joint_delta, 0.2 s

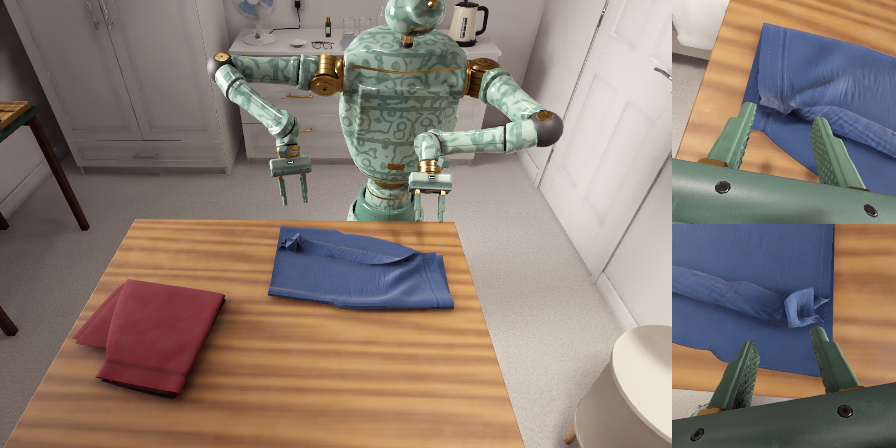R joints -16 99 9 140 -144 55 -139, 440 -312 125, 56 16 -81, 27 -96 0, 47. L joints 100 24 -109 127 65 -110 147, 499 63 123, 76 -2 -65, 0 -100 3, 50. Torso joints 256. Base. Camera 1425 -153 866, -77 -3 -64, -4 100 0

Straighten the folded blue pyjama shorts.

R384568586473462469613500 L497500498497495504497500 T501 B500500500
